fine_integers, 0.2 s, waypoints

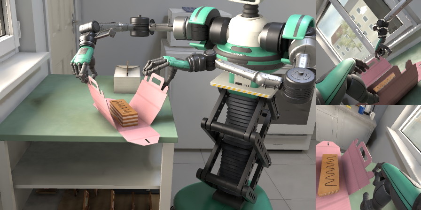R 567 -414 125, -5 16 -99, 94 33 1, 29, tips 16 16 107, 16 77 107, 6 43 74, -10 40 66, -21 39 59. L 448 -196 155, 49 -46 -74, -54 51 -67, 76, tips 15 -1 125, 21 -92 125, 4 -92 125, -12 -93 122, -28 -94 108. Base. Camera 1428 485 506, -78 -52 -36, -57 82 4
56675,-41355,12512,-17370,-24549,-1517,2939,1553,1597,10707,1598,7748,10728,649,4323,7381,-960,4026,6564,-2112,3894,5944,44804,-19556,15489,-10724,24683,-9506,7636,1482,-87,12478,2090,-9228,12508,389,-9217,12534,-1240,-9312,12160,-2784,-9386,10753,0,0,0

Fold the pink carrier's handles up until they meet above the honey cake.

48767,-37727,13207,-16803,-23847,-2193,2923,1634,1664,10689,1577,7685,10779,650,4324,7391,-963,4031,6575,-2092,3894,5948,51799,-22851,17065,-13738,21562,-9192,7377,1484,-355,12472,2094,-9230,12506,438,-9255,12535,-1249,-9361,12161,-2760,-9497,10704,-4,6,2
